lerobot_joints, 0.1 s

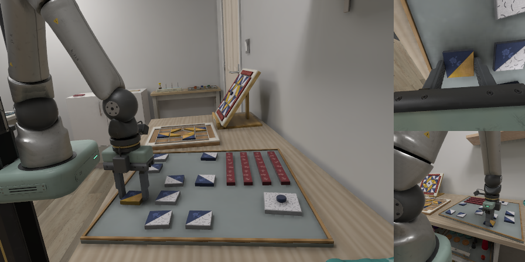R joints 54 24 23 132 -21 27 -91, 347 -204 26, 0 0 -100, 97 -23 0, 51. Torso joints 471. Base. Camera 502 -781 337, 2 96 -27, 100 -4 -7
{"j1.pos": 53.8, "j2.pos": 24.1, "j3.pos": 22.7, "j4.pos": 132.1, "j5.pos": -20.5, "j6.pos": 27.2, "j7.pos": -90.9, "grip.pos": 46, "t1.pos": 471.1, "forward.pos": 0.0, "left.pos": 0.0, "turn_left.pos": 0.0}

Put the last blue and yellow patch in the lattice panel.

{"j1.pos": 55.2, "j2.pos": 21.2, "j3.pos": 24.8, "j4.pos": 132.1, "j5.pos": -18.1, "j6.pos": 29.8, "j7.pos": -92.4, "grip.pos": 44, "t1.pos": 471.1, "forward.pos": -0.1, "left.pos": 0.2, "turn_left.pos": 0.0}
